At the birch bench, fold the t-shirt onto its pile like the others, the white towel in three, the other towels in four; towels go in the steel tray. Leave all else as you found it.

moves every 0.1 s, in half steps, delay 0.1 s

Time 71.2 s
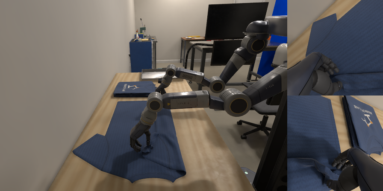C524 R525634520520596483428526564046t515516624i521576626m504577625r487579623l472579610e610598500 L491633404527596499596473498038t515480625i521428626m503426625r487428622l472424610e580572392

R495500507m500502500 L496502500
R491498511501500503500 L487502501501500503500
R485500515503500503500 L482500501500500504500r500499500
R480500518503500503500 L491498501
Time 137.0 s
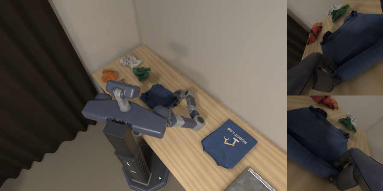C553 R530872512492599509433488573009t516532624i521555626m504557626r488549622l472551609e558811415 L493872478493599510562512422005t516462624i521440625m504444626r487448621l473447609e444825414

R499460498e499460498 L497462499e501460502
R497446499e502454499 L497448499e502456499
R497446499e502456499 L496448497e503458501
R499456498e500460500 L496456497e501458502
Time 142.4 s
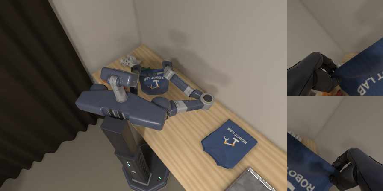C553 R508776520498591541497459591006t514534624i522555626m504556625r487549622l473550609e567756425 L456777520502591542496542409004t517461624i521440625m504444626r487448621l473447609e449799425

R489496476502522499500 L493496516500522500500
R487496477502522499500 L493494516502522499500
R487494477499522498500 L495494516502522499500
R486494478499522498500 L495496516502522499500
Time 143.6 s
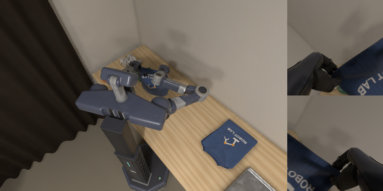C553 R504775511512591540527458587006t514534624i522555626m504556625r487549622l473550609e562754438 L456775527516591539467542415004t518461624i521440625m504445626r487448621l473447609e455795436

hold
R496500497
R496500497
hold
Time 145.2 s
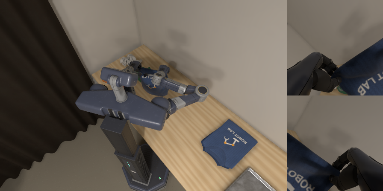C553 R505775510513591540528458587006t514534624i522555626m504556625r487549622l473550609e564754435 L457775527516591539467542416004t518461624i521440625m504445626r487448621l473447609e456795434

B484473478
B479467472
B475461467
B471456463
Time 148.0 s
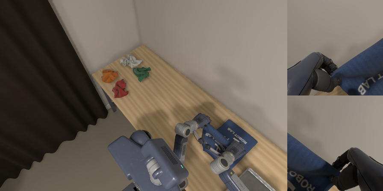C553 R598775352532591527570458558006t513534624i522554626m504556625r487549622l473550609e607754260 L567775392535591525427543447004t518461624i521440625m504445626r487448621l473447609e515795317

hold
hold
hold
hold
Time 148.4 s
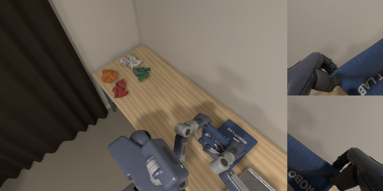C553 R598775353532591527570458558006t513534624i522554626m504556625r487549622l473550609e607754260 L567775393535591525427542447004t518461624i521440625m504445626r487448621l473447609e516795317

hold
hold
hold
hold
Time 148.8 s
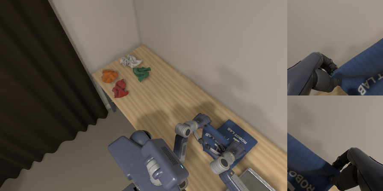C553 R598775353532591527570458558006t513534624i522554626m504556625r487549622l473550609e607754260 L567775393535591525427542447004t518461624i521440625m504445626r487448621l473447609e516795317

hold
hold
hold
hold
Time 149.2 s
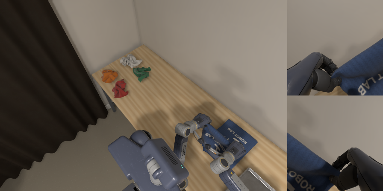C553 R598775353532591527570458558006t513534624i522554626m504556625r487549622l473550609e607754260 L567775393535591525427542447004t518461624i521440625m504445626r487448621l473447609e516795317

hold
hold
hold
hold
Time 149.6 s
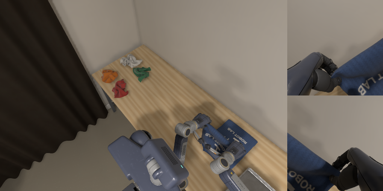C553 R598775353532591527570458558006t513534624i522554626m504556625r487549622l473550609e607754260 L567775393535591525427542447004t518461624i521440625m504445626r487448621l473447609e516795317

hold
hold
hold
hold
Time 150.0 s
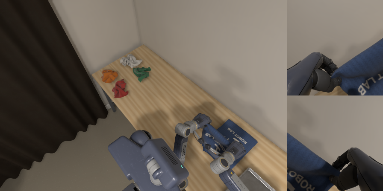C553 R598775353532591527570458558006t513534624i522554626m504556625r487549622l473550609e607754260 L567775393535591525427542447004t518461624i521440625m504445626r487448621l473447609e516795317

hold
hold
hold
R496512493498500501500 L498514492498500501500
R497528486 L499528487499500503500
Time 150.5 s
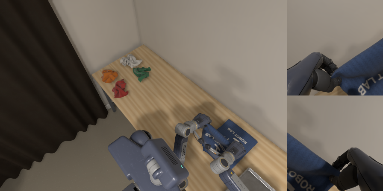C553 R598775352532591527570458558006t513534624i522554626m504556625r487549622l473550609e607755259 L567775393535591524427542447004t518461624i521440625m504445626r487448621l473447609e514796317

R499534485497500504500 L499532487497502504500
R500532488497500504500 L500532488497502504500
R504530495496500505500 L507532496497500506500
R511528503494500506500e498506492 L512528505495500507500
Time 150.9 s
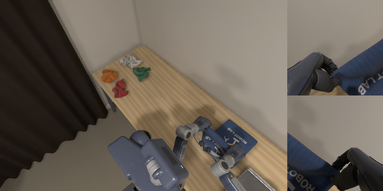C553 R598783349530592525571461559006t513534624i522554626m504556625r487549622l473550609e605760255 L567783390532592523425539447004t518461624i521440625m504445626r487448621l473447609e509800317

R516526512495500507500e499502498 L514526513495500507500
R520524516495500507500 L519524517495500507500
R522520520493500508500 L522520520493500508500
R523516521493500508500 L523516521495500507500
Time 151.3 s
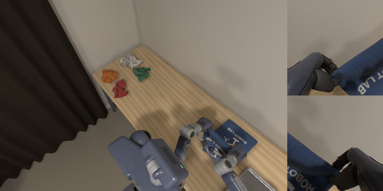C553 R603789352525595520573468560006t513534624i522554626m504556625r487549622l473550609e605760256 L572789393526595519423532445004t518461624i521440625m504445626r487448621l473447609e513799319

R523516521495500507500 L523516521495500507500
R525516521494500506500 L525518521494500506500e527482512
R522518520494500506500 L524518519494500506500e525482512
R522518520495500507500 L522520520495500507500e522484515
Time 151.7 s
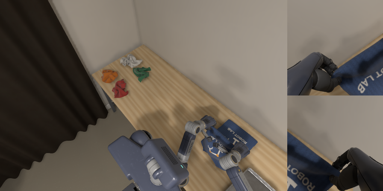C553 R609793357519597515575475562006t513534624i522554626m504556625r487549622l473550609e606761259 L578793397520597514421525444004t518461624i521440625m504445626r487448621l473447609e518795322

R524520519495500507500 L522520520495500507500
R524520519495502507500 L522520520495500507500
R522520520496500505500e502498520 L522520520497500506500
R522520520496500505500 L522520520497500506500
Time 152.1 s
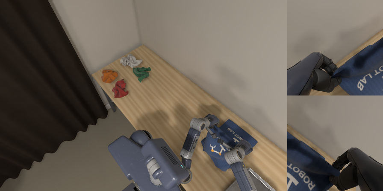C553 R614798361514598511576482562006t513534624i522554626m504556625r487549622l473550609e606761262 L583798401514598510420518443004t518461624i521440625m504445626r487448621l473447609e523792326

R522520520494500506500 L521522518494500506500
R521522518495500507500 L521522518494500506500
R520522519497500506500 L521524518497500506500
R519522517496500505500 L519522517497500506500
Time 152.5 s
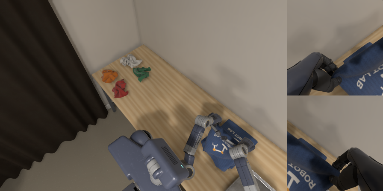C553 R619803365509599507577489563006t514534624i522554626m504556625r487549622l473550609e606762267 L588803405509599506419511442004t518461624i521440625m504445626r487448621l473447609e526790331

R510512510 L510512510
hold
R496496497500500500500
hold
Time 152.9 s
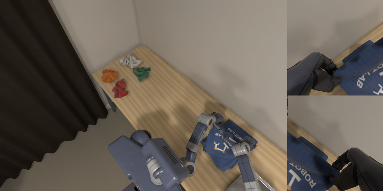C553 R622806367507600505577491563006t514534624i522554626m504556625r487549622l473550609e606763268 L591806407507600505419508442004t518461624i521440625m504445626r487448621l473447609e527789332

R497498499
hold
hold
hold
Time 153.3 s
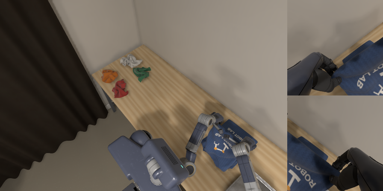C553 R622806367507600505577491563006t514534624i522554626m504556625r487549622l473550609e606763268 L591806407507600505419509442004t518461624i521440625m504445626r487448621l473447609e527790332

hold
hold
R489478492504500495500 L487480493502500495500
R481460486507500492500e502486487 L480460488506500490500
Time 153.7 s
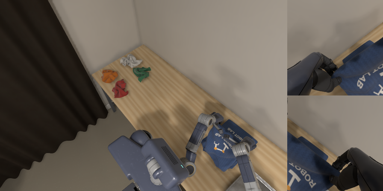C553 R621804366508599507577490563006t514534624i522554626m504556625r487549622l473550609e606763267 L590805407508599506419510442004t518461624i521440625m504445626r487448621l473447609e527790332

R477452483509502491500e504480482 L475452484508500489500
R474454482509500491500 L475454484507500492500e496496480
R475454484506500490500 L475456484506500490500
R475456484506500490500 L476456486506500490500
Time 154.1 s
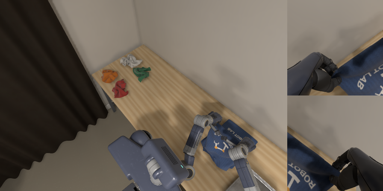C553 R617794363515598513576480562006t514534624i522554626m504556625r487549622l473550609e606759263 L586794403516598511420520443004t518461624i521440625m504445626r487448621l473447609e525790327

R474460482509500491500 L473460485508500489500
R472462481509500491500 L470462482508500489500
R468464479508500489500 L467464477506500490500
R464464476508500489500 L466464475506500490500
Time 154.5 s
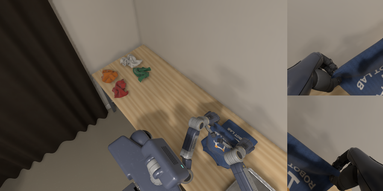C553 R612786359523596519574470561006t514534624i522554626m504556625r487549622l473550609e606757259 L580786399524596517422529444004t518461624i521440625m504445626r487448621l473447609e522792323

R464466476507500492500e499486487 L464466476508500489500e484506479
R464468476507500492500 L464468476509500491500
R464472476506500490500 L462472477507500492500
R463476475507500492500 L462478477504500491500
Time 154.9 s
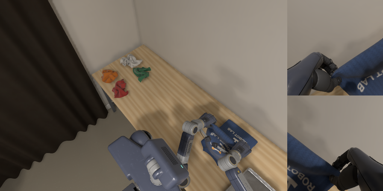C553 R605779353530592524571462559006t514534624i522554626m504556625r487549622l473550609e606755256 L573779394531592522425538446004t518461624i521440625m504445626r487448621l473447609e517794319

R460486474504500495500 L460486474503500494500
R458494473503500496500e498496496 L460494472
R458500473e499494498 L458500473502500499500
R460506472 L458506473
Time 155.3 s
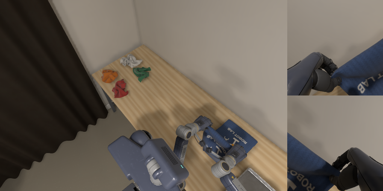C553 R597777347532591527570458557006t514534624i522554626m504556625r487549622l473550609e606755255 L565777388534591524426542447004t518461624i521440625m504445626r487448621l473447609e510798315

R464516476498500501500 L464516476498500501500
R469524481496500502500 L471524480496500502500
R475532484496500505500 L475534484496500505500e461522496
R480536488496500505500 L480536488495500507500e466520496
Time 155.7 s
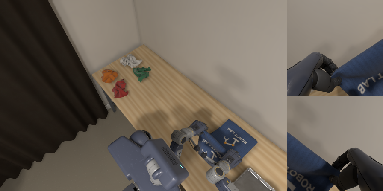C553 R590783342530592525571460558006t514534624i522554626m504556625r487549622l473550609e606758254 L559783383533592523425540447004t518461624i521440625m504445626r487448621l473447609e501804314

R487524493496500505500 L487524493e479512500
hold
hold
hold
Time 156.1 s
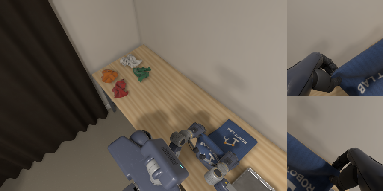C553 R589786341528593524572463559006t514534624i522554626m504556625r487549622l473550609e605759254 L558786382531593522425537446004t518461624i521440625m504445626r487448621l473447609e498806314

hold
hold
R497498499
hold
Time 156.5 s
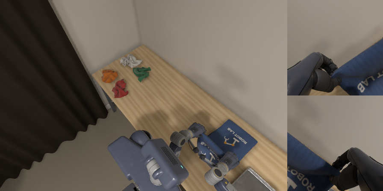C553 R589786341528593524572463559006t514534624i522554626m504556625r487549622l473550609e605759254 L558786382531593522425537446004t518461624i521440625m504445626r487448621l473447609e498806314

hold
hold
hold
hold
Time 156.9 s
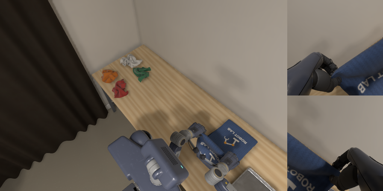C553 R589786341528593524572463559006t514534624i522554626m504556625r487549622l473550609e605759254 L558786382530593522425537446004t518461624i521440625m504445626r487448621l473447609e498806314

hold
hold
hold
hold
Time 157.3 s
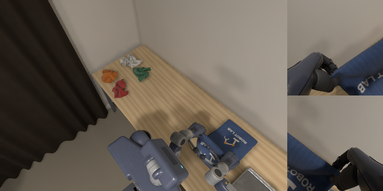C553 R589786341528593524572463559006t514534624i522554626m504556625r487549622l473550609e605759254 L558786382531593522425537446004t518461624i521440625m504445626r487448621l473447609e498806314

hold
hold
hold
hold
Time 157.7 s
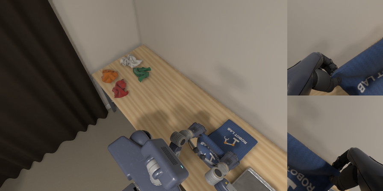C553 R589786341528593524572463559006t514534624i522554626m504556625r487549622l473550609e605759254 L558786382531593522425537446004t518461624i521440625m504445626r487448621l473447609e498806314

hold
hold
hold
hold
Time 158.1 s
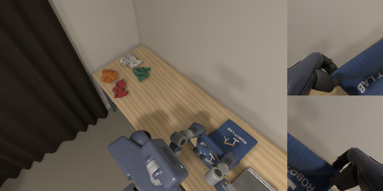C553 R589786341528593524572463559006t514534624i522554626m504556625r487549622l473550609e605759254 L558786382531593522425537446004t518461624i521440625m504445626r487448621l473447609e498806314

hold
hold
hold
hold
hold
